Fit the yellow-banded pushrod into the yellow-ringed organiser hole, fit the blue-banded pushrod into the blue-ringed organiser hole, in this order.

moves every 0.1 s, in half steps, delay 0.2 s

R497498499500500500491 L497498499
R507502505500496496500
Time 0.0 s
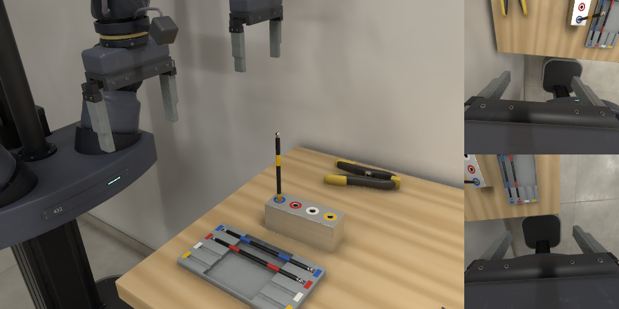C528 R463559384500600500438500422110e388482399 L509553449500600500438500422110e454483503

R524508514497490490474
R544514523494484482500
R559518530493480476466
R570520536491476473500
R572520537490474471478
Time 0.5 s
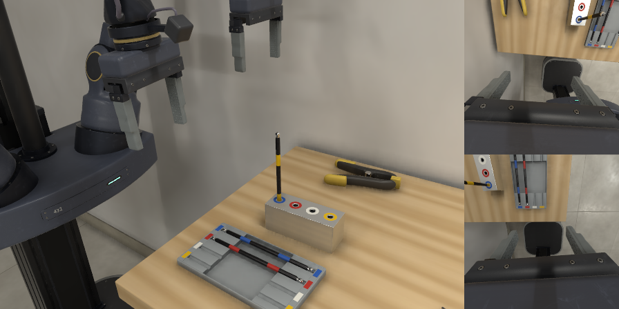C528 R470562387509600498445503416079e389482400 L509553449500600500438500422110e454483503

R571518538490476471500
R571518538490476471484 L497498502
R568522537492474470500
R563528533493474472493
R557538529491474473500
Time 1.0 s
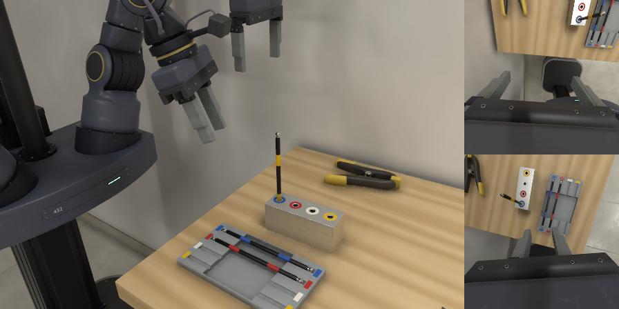C528 R490568397536593494468506406036e395484404 L509553449500600500438500422110e454483503

R551546528490476471497
R543552526492476470500
R538558522493474472500 L497498499
R531554517493478476500
R520542511494486482500
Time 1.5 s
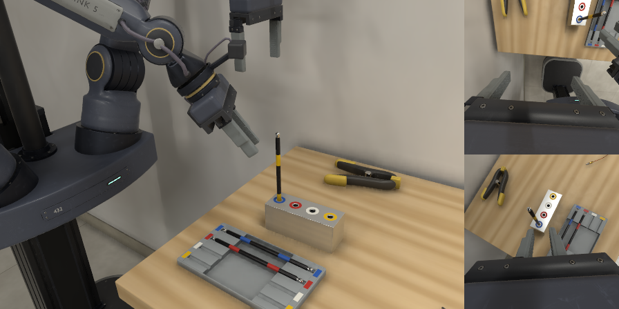C528 R505580405559580498493503400026e404488405 L509553449500600500438500422110e454483503

R508524507497490488500
R501508502
hold
hold
hold
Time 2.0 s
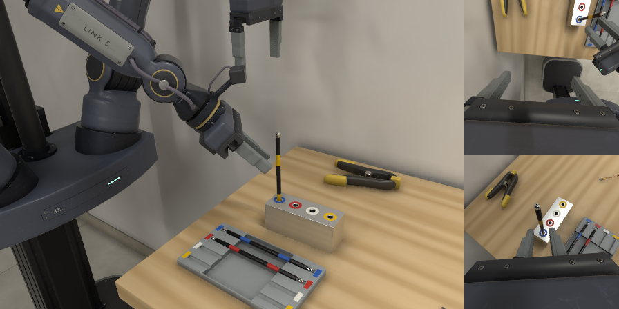C528 R510588407568573503503500400026e411493403 L509553449500600500438500422110e454483503

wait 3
R495498499
hold
R497498499
hold
R500500500
R507510500
R517520502
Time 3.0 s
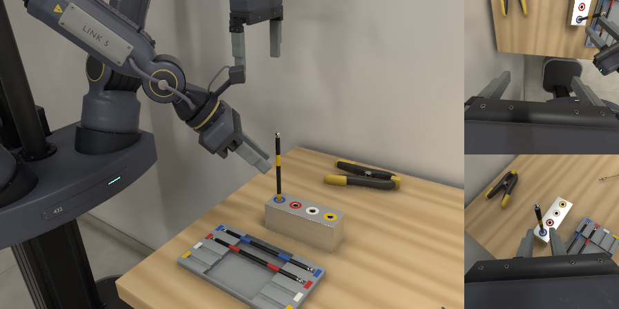C528 R509588407568573503503500400026e411493403 L509553449500600500438500422110e454483503

R523526500498500501500
R523524500
R522524501
R516520500
R507510500
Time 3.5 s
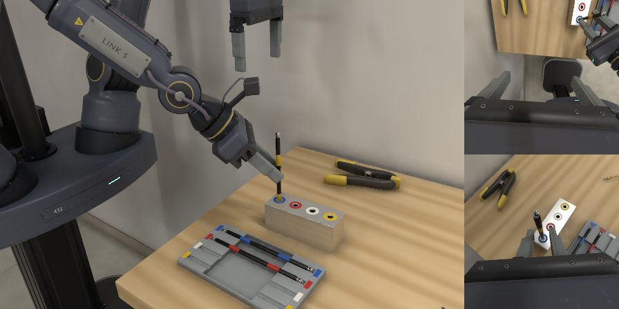C528 R515594407568574502503500400026e417498404 L510553449500600500438500422110e454483503

R500502500
hold
R497496499500500500474
hold
hold
hold
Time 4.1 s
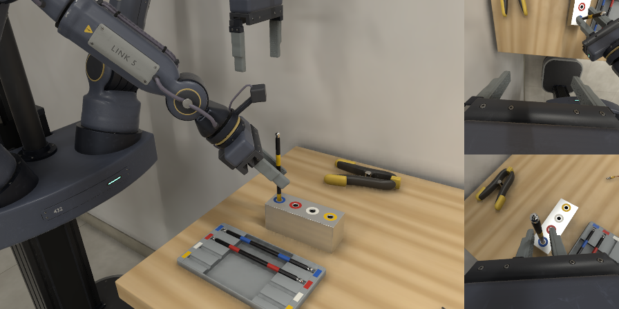C528 R517596407568574502503500400026e419500404 L509553449500600500438500422110e454483503

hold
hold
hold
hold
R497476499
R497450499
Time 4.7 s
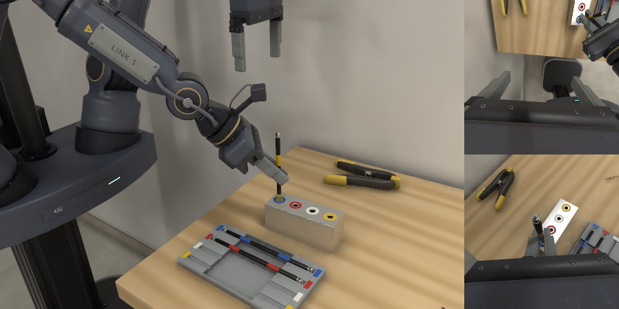C528 R517596407568574502503500400007e419500404 L509553449500600500438500422110e454483503

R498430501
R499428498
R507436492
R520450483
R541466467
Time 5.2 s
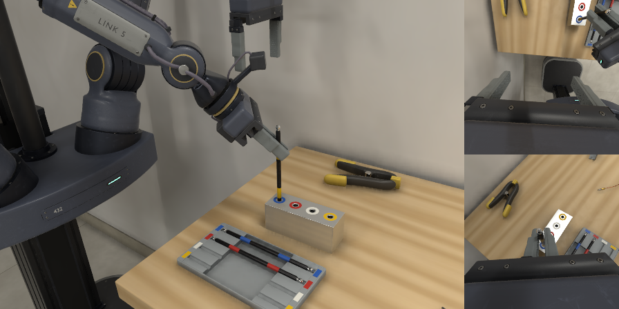C528 R518582407568574502503500400007e413495403 L509553449500600500438500422110e454483503

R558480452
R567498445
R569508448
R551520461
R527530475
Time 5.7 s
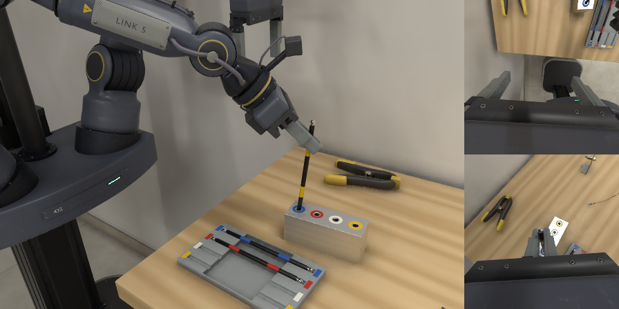C528 R532577397567574502503500400007e418501395 L510553449500600500438500422110e454483503

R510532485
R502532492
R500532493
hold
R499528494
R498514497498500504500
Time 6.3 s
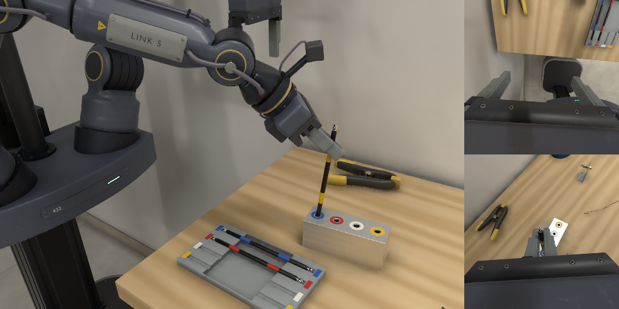C528 R537577393569572503503501400007e424508391 L509553449500600500438500422110e454483503

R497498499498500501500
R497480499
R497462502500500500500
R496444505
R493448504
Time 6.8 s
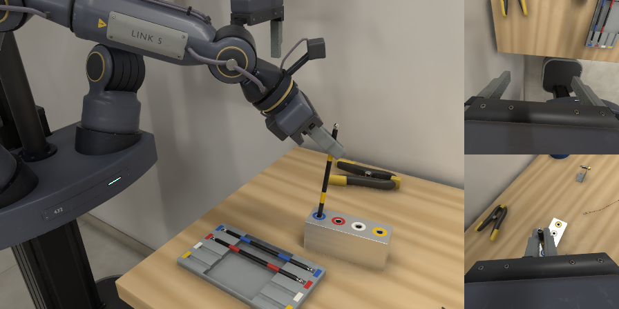C528 R538575392569572503503501400007e423507391 L510553449500600500438500422110e454484503

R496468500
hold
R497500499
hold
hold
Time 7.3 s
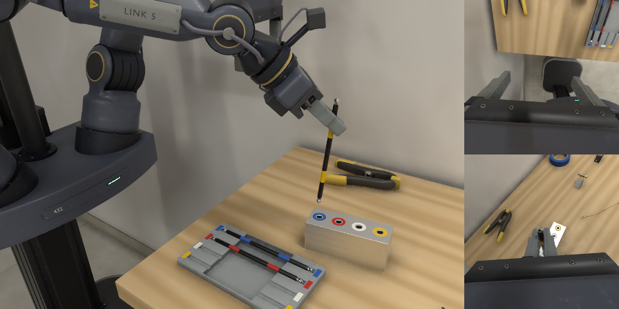C528 R538566393569572503503501400007e421504392 L509553449500600500438500422110e453483503

hold
R481498483499500498500 L506512483499498498500
R466498466500500496500 L516524463498498497493
R453496451499500494500 L525536444498496497500
R443496443499500494500 L531548431498494497488
R441496439500500493500 L536554426497494495500
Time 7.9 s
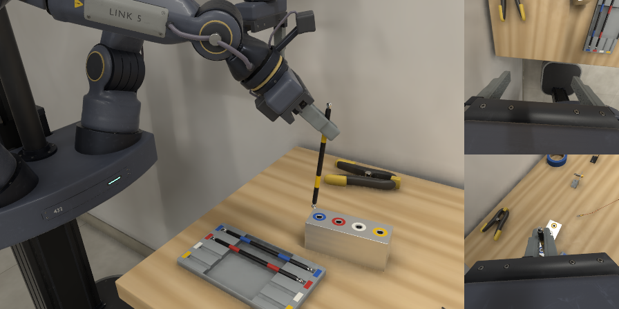C528 R533566388571571503503501400007e417502389 L512557444501600499439500421110e456484501

R442498441501500495500 L536552426496494493483
R442498441500500496500 L536552426496494493500
R443496443499500494500 L536552423497494495479
R452498454499500494500 L537552425497494495500
R465498467500500496500 L537552425496494493486
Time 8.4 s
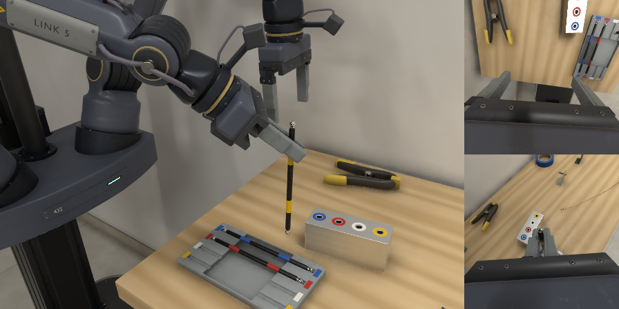C528 R518566372575566502503500400007e403496377 L522572423505600497443501418105e470490485

R481498483 L537552425494494494500
L537552425494494494496
L539554424496494493500
L537554428497494495497
L533556434497496495500
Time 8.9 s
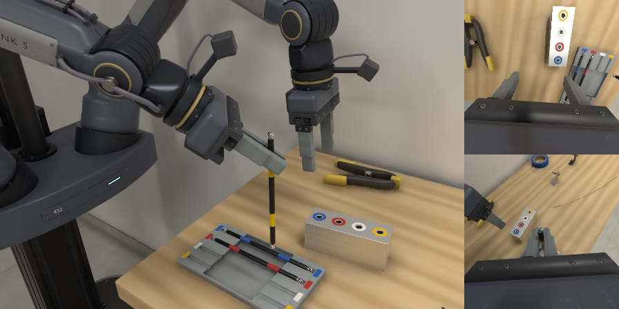C528 R512566366577564502503500400007e395495370 L533587402510599494448500414079e480502466

L531556442
R498498501 L523548456498498497500
L514534476
L506516490
hold
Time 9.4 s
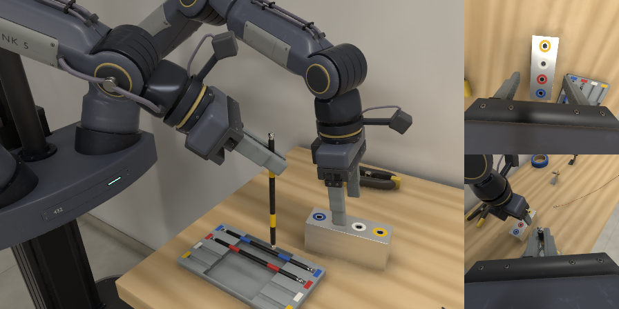C528 R512566365577564502503500400007e395495370 L541601387513599494451501413076e486520450

hold
hold
L498500501
hold
hold
R499498503
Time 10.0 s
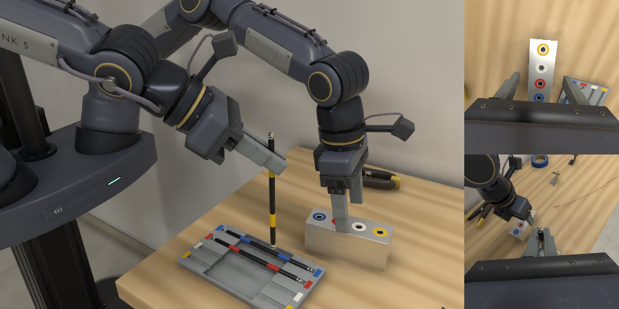C528 R512566366577564502503500400007e395495370 L542603386513599493451500413076e487522449

hold
hold
hold
L497516502
L497536502
L499550503
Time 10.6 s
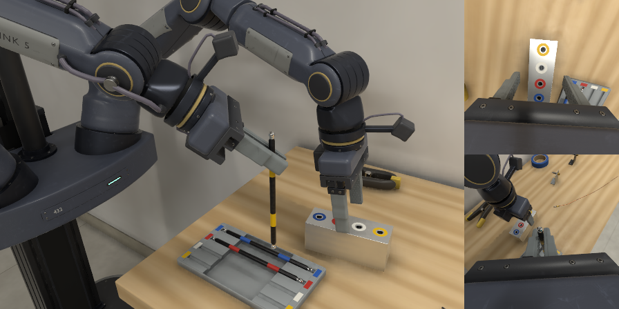C528 R512566366577564502503500400007e395495370 L542603386513599493451500413076e487522449

L501552502
L498548501
L498536501
L498520501
hold
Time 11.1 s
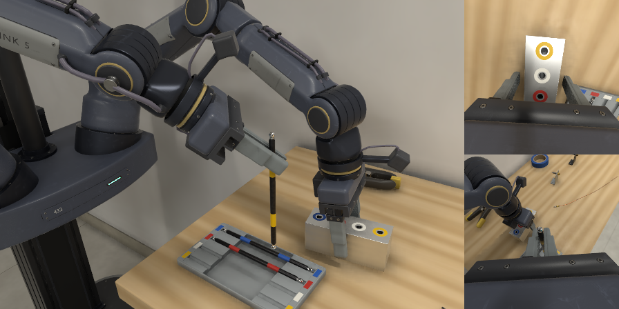C528 R512566366577564502503500400007e395495370 L542617386513599493451500413076e489527447

hold
L498498501498500501460
L498498501498500501460
L498498501500500500460
hold
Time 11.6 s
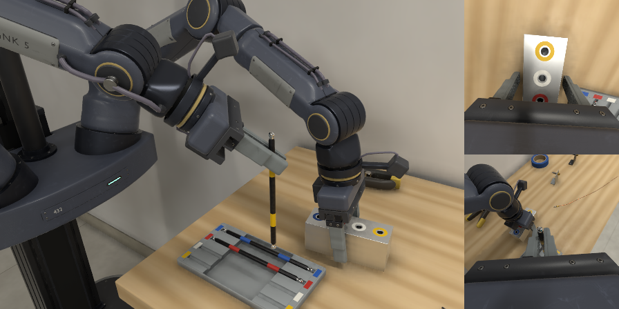C528 R512566366577564502503500400007e395495370 L542618386513599493451500413076e489529446

L498498501500500500460
L499498503500500500460
L498498501500500500490
L498498501500500500490
L498498501500500500490
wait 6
L497496502
hold
hold
R497498502
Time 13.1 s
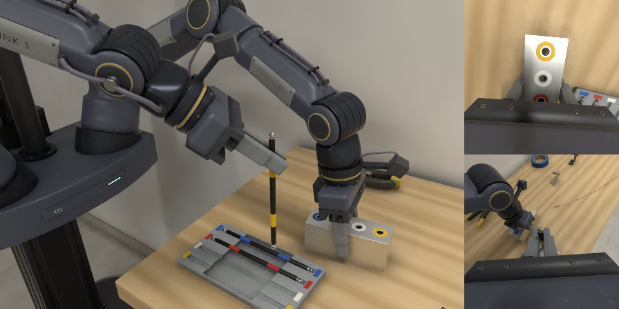C528 R512566366576564502503500400007e395495370 L542618386513599493451500413050e489529446

hold
L495496503
L482496513499504498500
L467496526499506498500
L457496534500508500500
L457496534500508500500
L456496535500510500500
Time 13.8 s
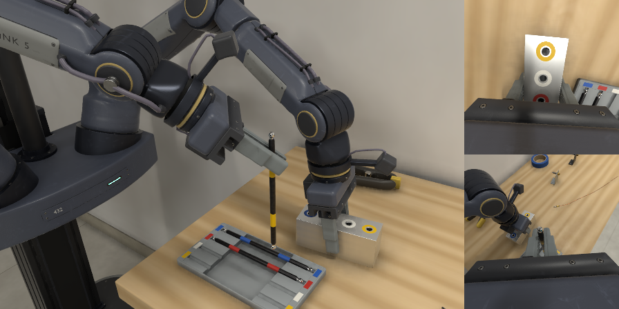C528 R512566366577564502503500400007e395495370 L538618390513599492449500414050e488524449

L456496535500510500500
L458496531501508502500e495474526
L467496526501506502520
L479496515
hold
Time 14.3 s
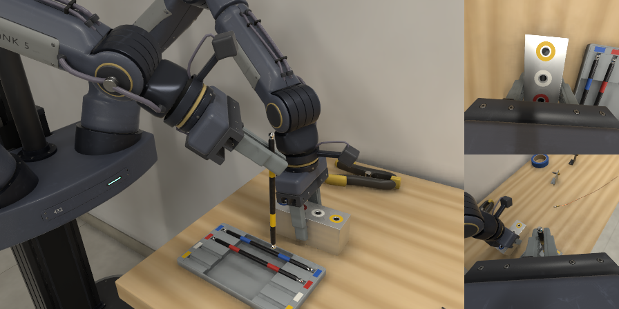C528 R512566366577564502503500400007e395495370 L527618398512599491442500419049e486514456

L498496501
hold
hold
hold
hold
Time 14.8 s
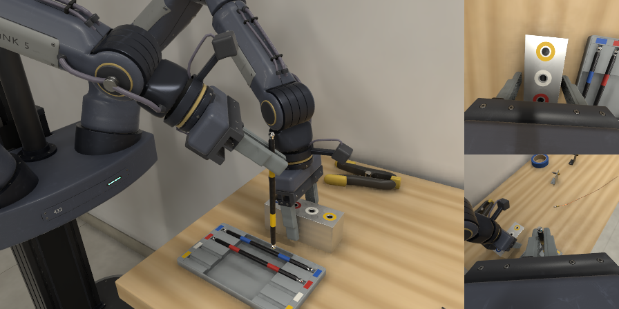C528 R512566366577564502503500400007e395495370 L525618400512599491441500419070e485512458

L498474501
L498448501
L498426501
R499498503 L495416507
R510498513 L491414528
R521498525 L488418551501502502500
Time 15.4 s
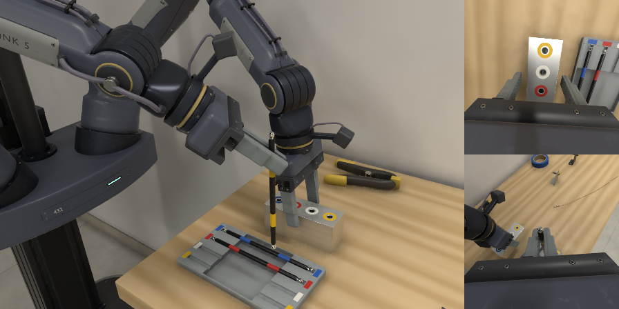C528 R512566366577564502503500400007e395495370 L525609400512599491441500419070e483508461

R529498534 L486424571
R532500535 L484428579501502502500
R532500535 L482430580502502503500
R532498535 L482432580504502502500
R533498536 L482430580504502502500
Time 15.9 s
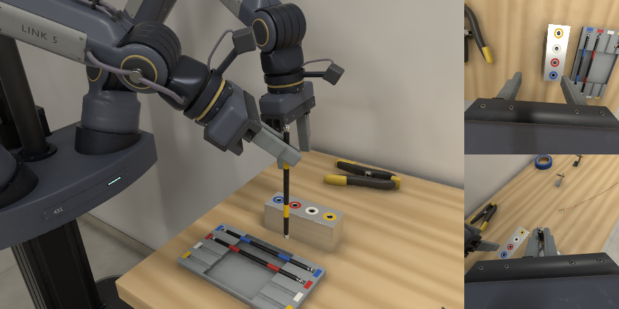C528 R518566372576564502503500400007e401496375 L522587414511599491440500420070e474495477

R532498535 L483430582
R531498533 L482432580502502503500
R529500534 L483434577
R530500536 L487446561
R532498535 L490462543
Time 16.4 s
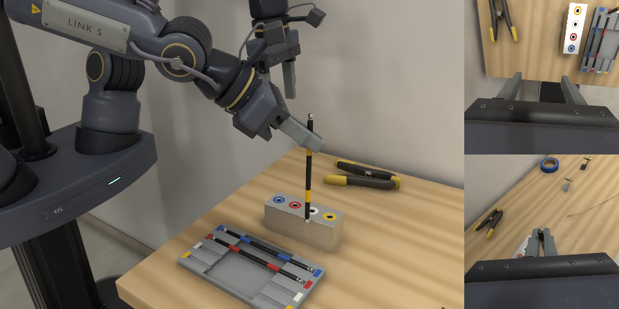C528 R528566381576564502503500400007e410498383 L518568436509599493438500421070e462486495

R533502532 L494480522503500501500
R528506528
R520512523 L497498499
R510516513
R501512506
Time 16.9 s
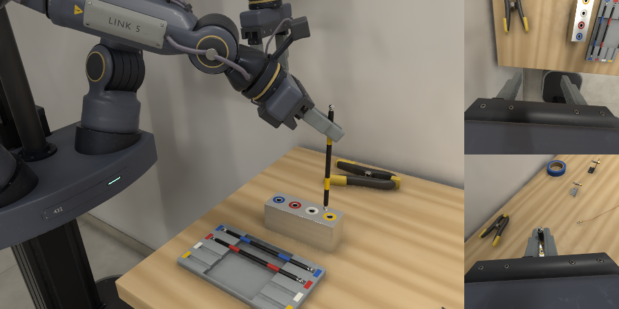C528 R537567391576565502503499400007e418502390 L516559446508599494438500421070e455484502

hold
hold
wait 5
R496504498
R496510498502500499500
R496514500
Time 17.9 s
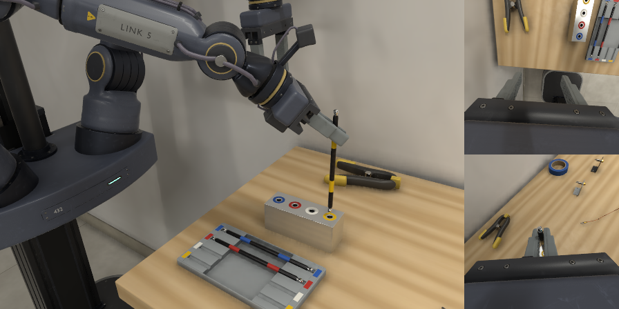C528 R539570392576564502503499400007e420504391 L516559446508599494438500421070e455484502

R497514502
R498518501
R497522499
R497526499
R497530499
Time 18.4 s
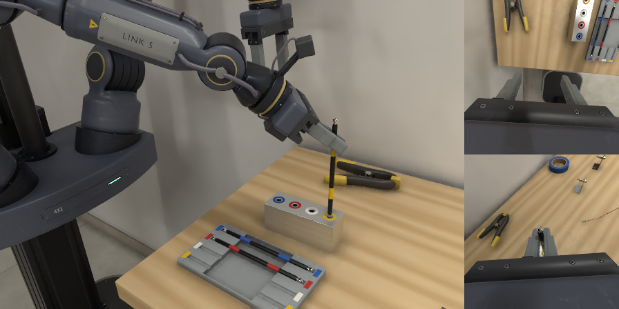C528 R539574392577564503503500400007e421505391 L516559446508599494438500421070e455484502

R497532499
R496530500
R495522499
R497514499
R497506499
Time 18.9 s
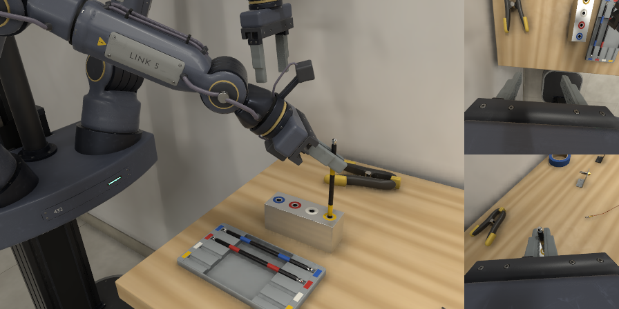C528 R539583392577564503503500400007e424508390 L516559446508599494438500421070e455484502

hold
hold
R497500499500500500519
hold
hold
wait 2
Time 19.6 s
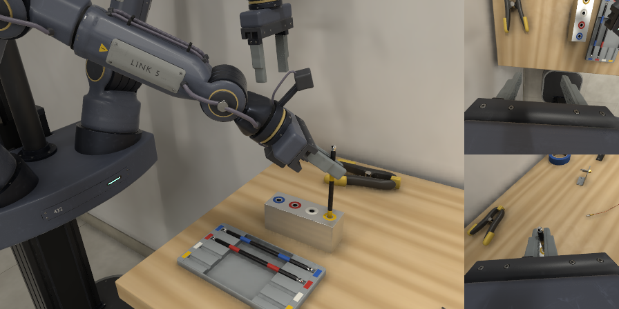C528 R538585392577564503503500400007e425509390 L516559446508599494438500421070e455484502

hold
hold
hold
R479482500
R458466499501500502500
R446458495502504508500
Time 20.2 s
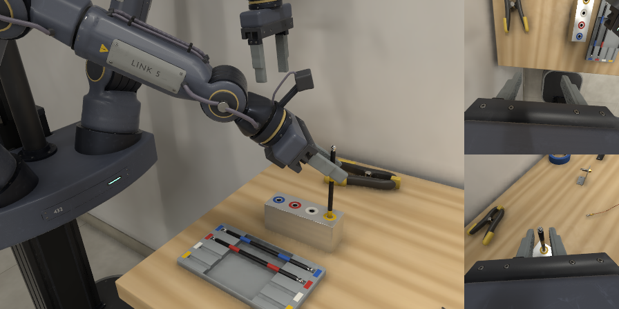C528 R539585392577564503503500400026e425509390 L516559446508599494438500421070e455484502

R442458492506510518497
R454470492508514525500
R464482491510516529500
R471486489511516531500
R469486490509516532496
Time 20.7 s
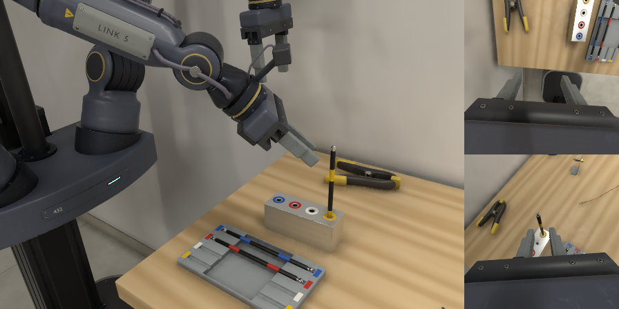C528 R526576391569572500496504400026e415499392 L516559446508599494438500421070e455484502

R467486491509518532500
R468486493511518531500
R468486489511516531500
R468486489509516532496
R469488490510518533500
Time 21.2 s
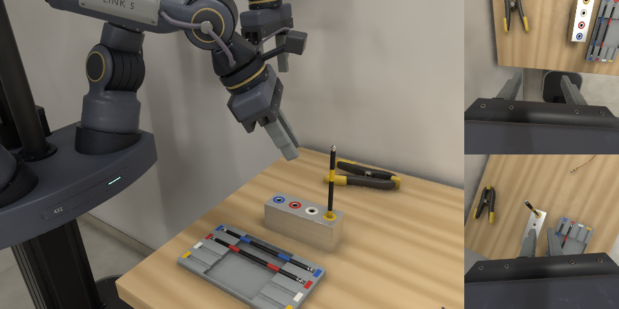C528 R518573388545589499478510403019e416499395 L516559446508599494438500421070e455484502

R468494493510518533500
R471516494511516531500
R475540496511516531500
R479566496509518532500
R481584499509516532500
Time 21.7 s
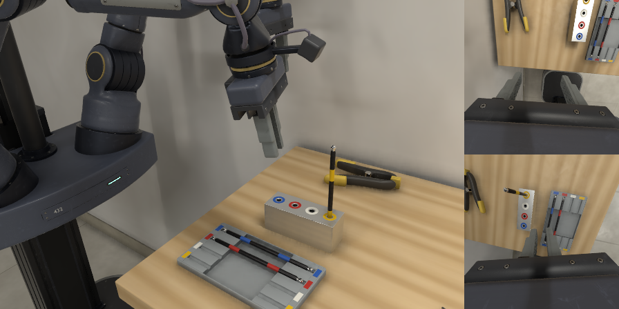C528 R510572386517599504460510409015e423506395 L516559446508599494438500421070e455484502

R484596500510516529500
R487600501510514524500
R489600502509512523500
R491596501508512521500
R494578501506510518500
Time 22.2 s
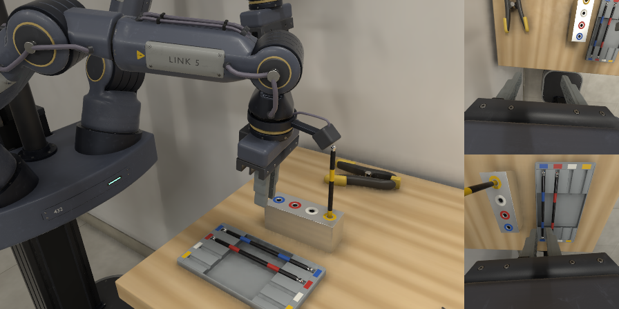C528 R506595386490599513444505417015e436525393 L516559446508599494438500421070e455484502

R494552501504506511500
R494526501
R496506500
hold
hold
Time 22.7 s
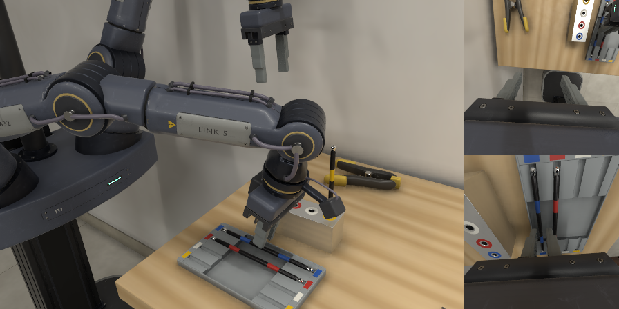C528 R505614386477595519438500422015e443547391 L516559446508599494438500421070e455484502

R497506499
R497516499500502500500
R496518500
R496516500
R497516499
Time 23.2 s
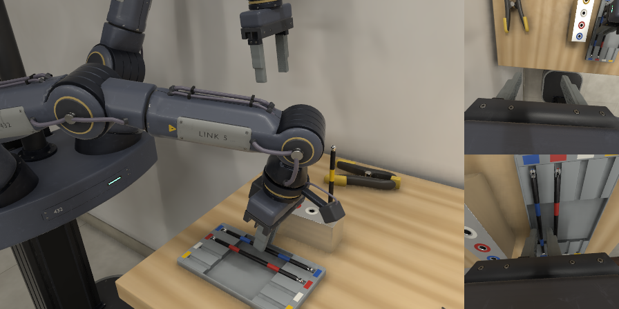C528 R505616386477595519437500422015e443548391 L516559446508599494438500421070e455484502

R497516499
hold
hold
R496498500500500500485
hold
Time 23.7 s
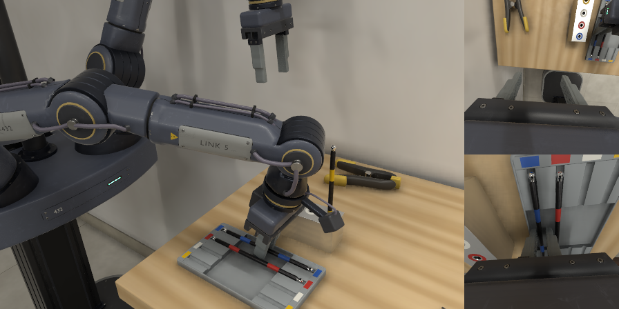C528 R505620386477595519437500422015e443550391 L516559446508599494438500421070e455484502

hold
hold
hold
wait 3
R498476501499500498500
R498454501498498497500
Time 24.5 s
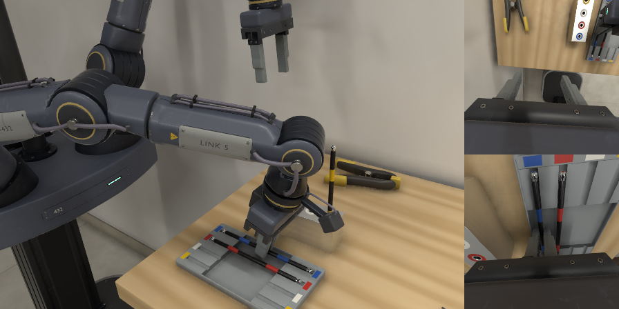C528 R505620386477595519437500422007e443550391 L516559446508599494438500421070e455484502

R500444500496494486500
R503446501492490475500
R504450502491488468500
R504456502491488468500
R505458501490486467500e459416513
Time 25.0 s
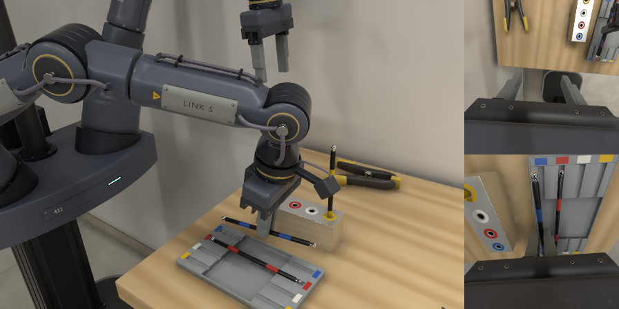C528 R506608386489598514442505419007e439533392 L516559446508599494438500421070e455484502

R505460501491486468500
R506458503491488468500
R506458503491488468500
R506460506490486467500
R506462506490486467500
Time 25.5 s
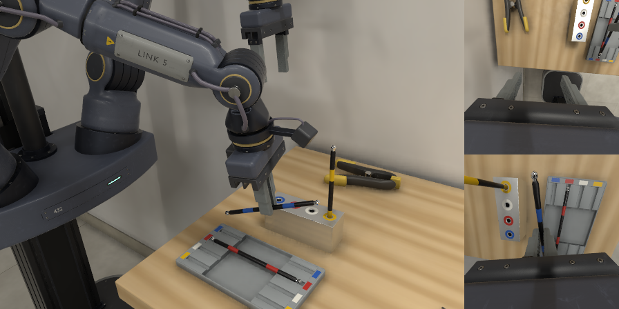C528 R509597387518598505455513412007e427511394 L516559446508599494438500421070e455484502

R505466509492488467500
R505470513492488467500
R506472515490488467500
R506474518490486467500
R506478518491486468500
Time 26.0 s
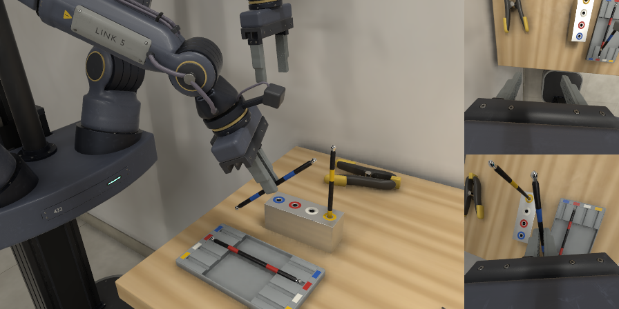C528 R511589390548588501471517406007e416499394 L516559446508599494438500421070e455484502

R505480520491488468500
R505480525491488466500
R504482527491486466500
R506486526490486467500
R506488526490488467500
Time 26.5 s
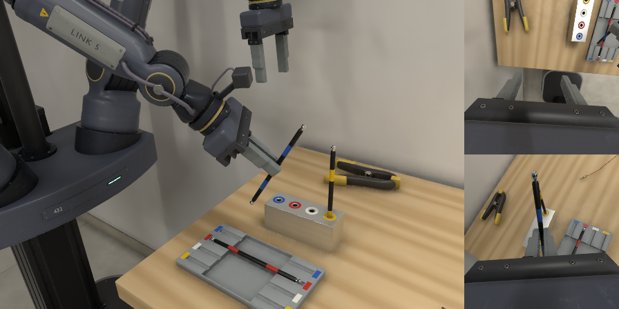C528 R513583396572569501488514402007e410494395 L516559446508599494438500421070e455484502

R504488530490488467500
R503486529491488468500
R503488529491486468500
R502492527492488470500
R499502519496492477500
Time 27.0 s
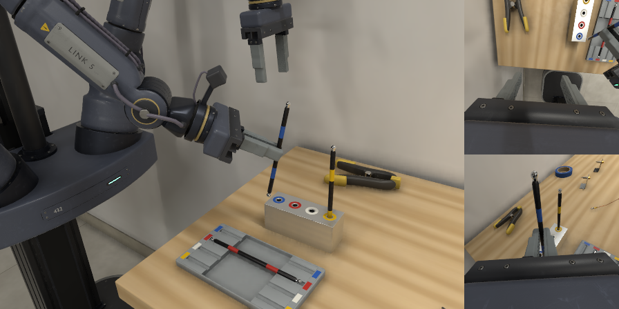C528 R515580404590544506504505400007e411494396 L516559446508599494438500421070e455484502

R499510514497494483500
R499508505498496492500
R498502501
hold
hold
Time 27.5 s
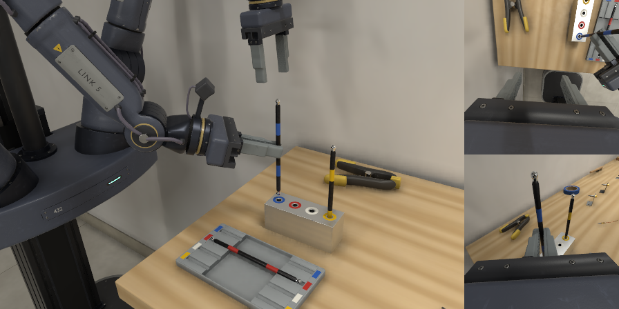C528 R516581407595530510511500401007e416498397 L516559446508599494438500421070e455484502

R497504499499500498500
R497512499
R497516499
R497514499
R497516499
R497522499
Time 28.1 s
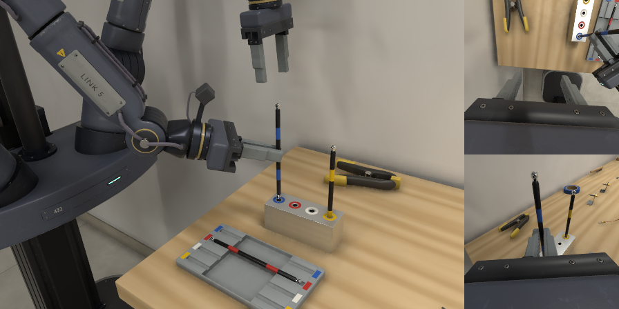C528 R516584407595530510511500401007e418500397 L516559446508599494438500421070e455484502

R498528501
R498530501
R497532499
R497530499
R496524500
